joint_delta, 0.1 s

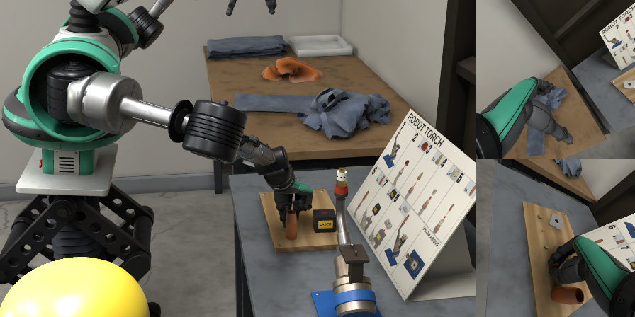R joints 91 35 -118 100 57 -27 34, 472 -23 33, 0 0 -100, 62 79 0, 1, tips 15 38 124, 25 54 126, 6 54 125, -10 40 64, -22 39 58. L joints 66 73 -12 107 79 -105 20, 433 401 463, 0 0 -100, -100 0 0, 96, tips 15 12 123, 21 -106 124, 4 -106 125, -13 -107 122, -28 -104 102. Torso joints 268. Base. Camera 243 -1446 777, 7 92 -38, 100 -9 -2

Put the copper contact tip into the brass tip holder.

R515506502514514491494499t501508498i498494498m500496499r500500497l501500498 B500500500
